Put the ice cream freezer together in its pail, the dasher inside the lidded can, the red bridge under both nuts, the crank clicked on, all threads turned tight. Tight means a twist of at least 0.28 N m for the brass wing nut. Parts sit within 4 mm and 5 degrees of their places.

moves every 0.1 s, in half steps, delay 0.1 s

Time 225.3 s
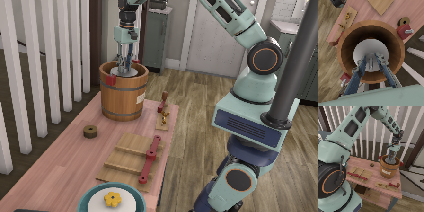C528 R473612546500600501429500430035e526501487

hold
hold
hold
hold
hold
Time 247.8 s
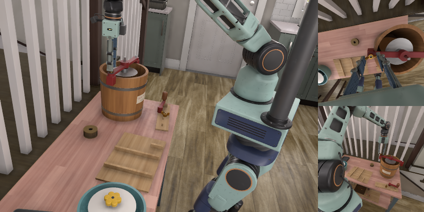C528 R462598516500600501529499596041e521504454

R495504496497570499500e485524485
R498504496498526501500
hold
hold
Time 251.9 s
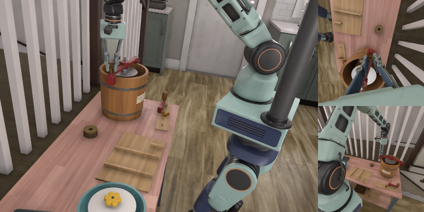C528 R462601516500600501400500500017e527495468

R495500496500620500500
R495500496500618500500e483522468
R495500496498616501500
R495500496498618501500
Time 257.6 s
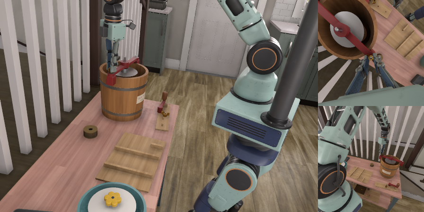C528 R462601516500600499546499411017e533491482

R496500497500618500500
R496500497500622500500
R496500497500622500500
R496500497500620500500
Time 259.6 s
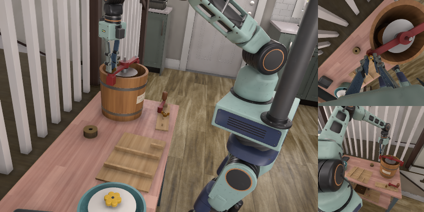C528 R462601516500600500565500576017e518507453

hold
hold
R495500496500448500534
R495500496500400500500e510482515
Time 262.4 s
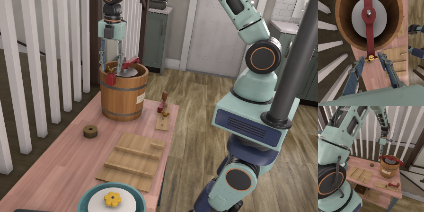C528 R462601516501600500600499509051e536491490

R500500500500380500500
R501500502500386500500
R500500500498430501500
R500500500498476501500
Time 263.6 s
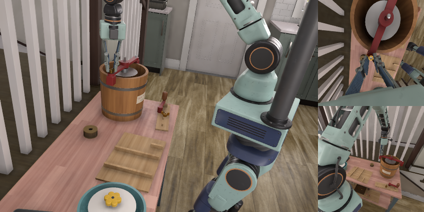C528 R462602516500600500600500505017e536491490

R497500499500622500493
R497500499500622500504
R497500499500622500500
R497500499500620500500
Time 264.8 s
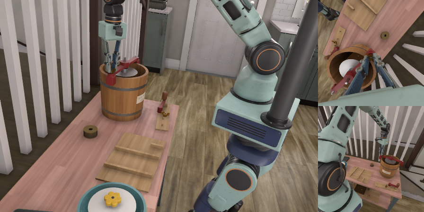C528 R462602516500600500411500454017e529494471

R496500497500618500500
R496500497500620500500
R496500497500620500500
R496500497500622500500
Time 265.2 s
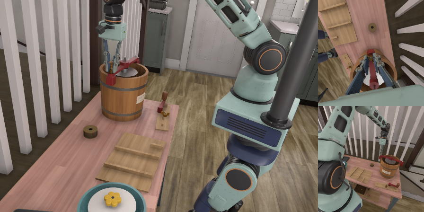C528 R462602516500600500408500540017e525497465

R496500497500620500500e482524467
R496500497500620500500
R496500497499622498500
R496500497500620500500
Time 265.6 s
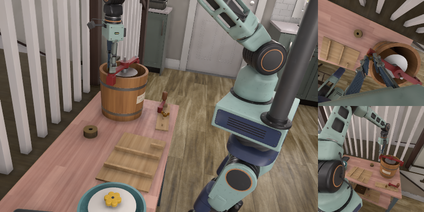C528 R462602516501600500474500597017e522502458

R495500496500620500500
R495500496500620500500e483528473
R495500496500612500500
R495500496500572500500
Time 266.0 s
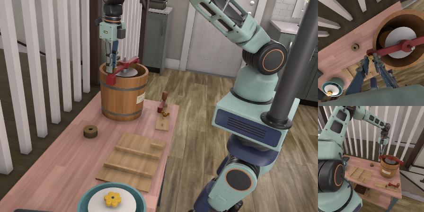C528 R462602516500600500558500582017e518507453

R495500496500524500500
hold
hold
R495500496498454501534
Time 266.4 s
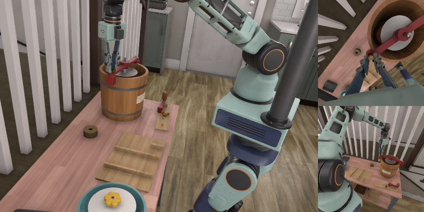C528 R462602516501600500567499575017e518508453

R495500496498410501500
R497500495498392501500
R502502499501390502500e512478518
R503500501501392502500
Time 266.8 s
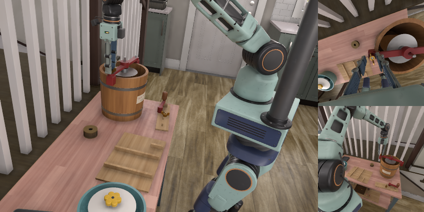C528 R462602516500600500501500600050e521503456

R503500501500392500500
R501500502500392500500
R499500503500394500500
R500500500500392500500
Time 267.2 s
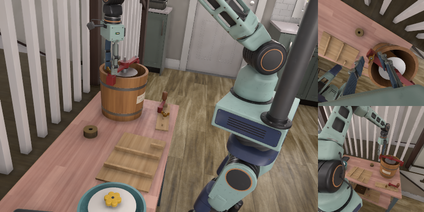C528 R462602516500600501429500570051e524499462

R500500500500394500500e512486523
R500500500498394501500
R500500500498392501500
R501498502501394502500
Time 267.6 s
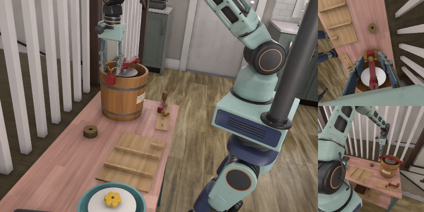C528 R462602516500600500400500497051e527496468

R500500500500396500487
R500500500500394500500
R500500500500400500500e509492520
R500498500500440500500
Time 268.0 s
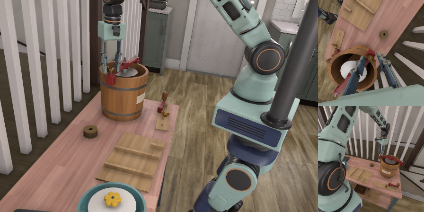C528 R462602516500600500431500428038e529493473

R499498498500478500500
hold
hold
hold
hold
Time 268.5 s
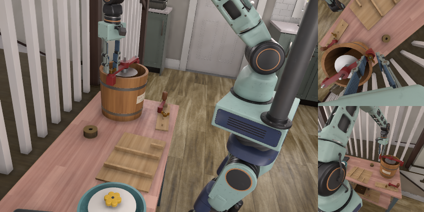C528 R462602516500600500438500421038e529493474

R500502500500542500470
R500502500500584500500
R500500500500600500500
R499500498500602500500
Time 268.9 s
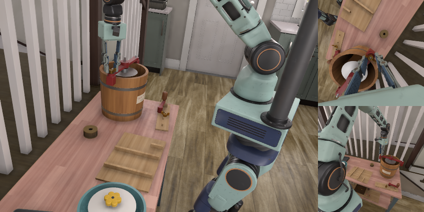C528 R462602516500600500408500460019e528494471

R496500497500602500500
R496500497500600500500e486516469
R496500497500600500500
R496500497500602500500
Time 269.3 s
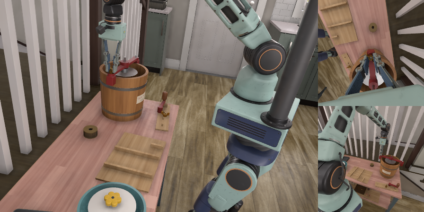C528 R462602516500600500406500534017e525497465

R496500497500602500500
R496500497500602500500
R496500497500602500500
R496500497500594500500e486520474
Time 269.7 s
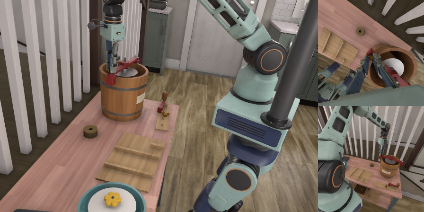C528 R462602516500600500455500589017e522501460

R496500497500558500500
R498500496500524500500
hold
hold
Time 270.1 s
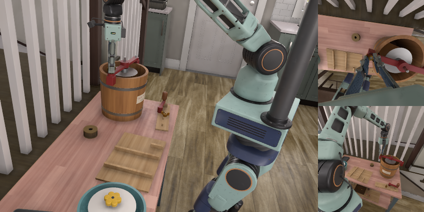C528 R462602516501600500478500598017e521502458

R496500497500504500523
hold
hold
hold
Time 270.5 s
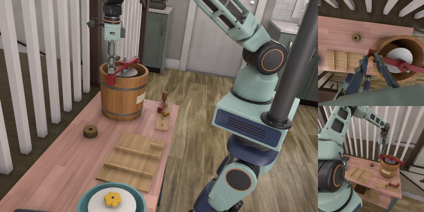C528 R462602516501600500479500598039e521503458

hold
hold
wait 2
R502482499
R503464501500494500516
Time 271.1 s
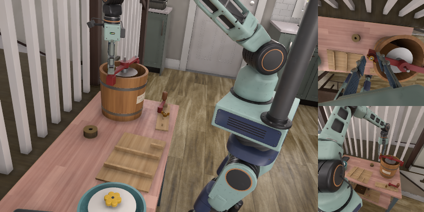C528 R462601516501600500480500598040e521502458

R511452503500472500500
R525452509500446500500
R541468516498422501500
R557488521498406501500
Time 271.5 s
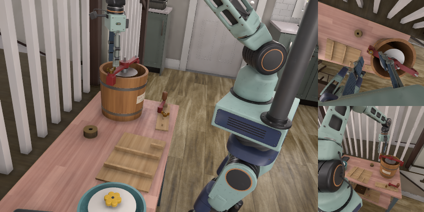C528 R467591518500600500446500584056e528494460

R575506530500400500500
R589514534500400500500
R594520535500402500500e551460531
R592524534500404500500e547466532
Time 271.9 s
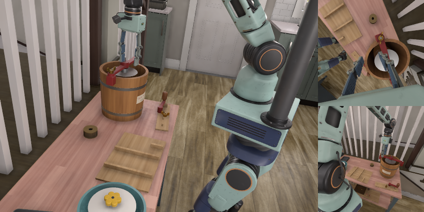C528 R485594525499600500403499525056e539484467

R588526532500402500500
R584524534500398500500
R582526533502396499500
R577528529502398499500
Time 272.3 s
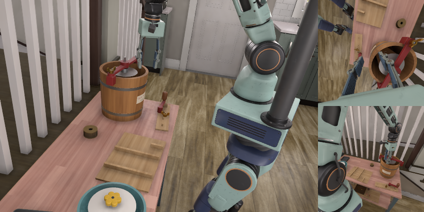C528 R503599532499600500412499453056e549478476

R571534525500396500500
R563538525500398500500
R558548523502398499500
R549552519502398499500
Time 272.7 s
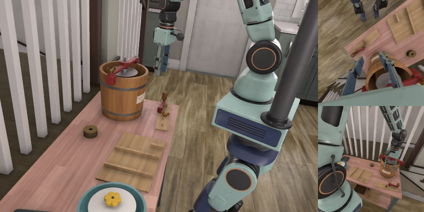C528 R518608537499600500469500405056e555477485

R541560516500396500500
R534564513500396500500
R526572511502396499500
R518576508502396499500
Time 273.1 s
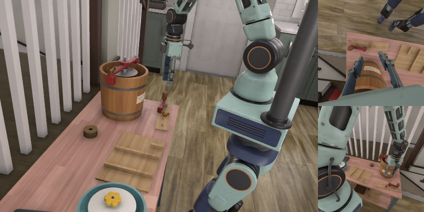C528 R525622540500600500545500411056e555481497

R512582505500398500500
R506588503500400500500e483548566
R503590501501416502500e476556561
R500590500501436502500e474558557
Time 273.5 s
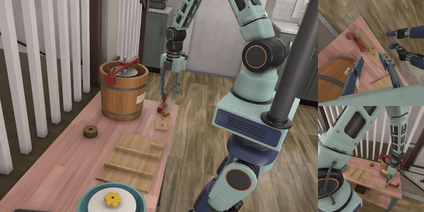C528 R527641541500600500593499462056e552491512

R500568500500466500500e479548541
R500544500500488500500
R500518500
hold
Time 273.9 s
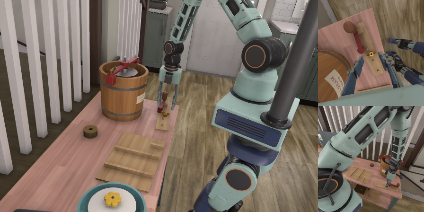C528 R527652540500600499597500477056e548499518

hold
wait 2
R502510499500498500500
R501520497502496499500
R501530497
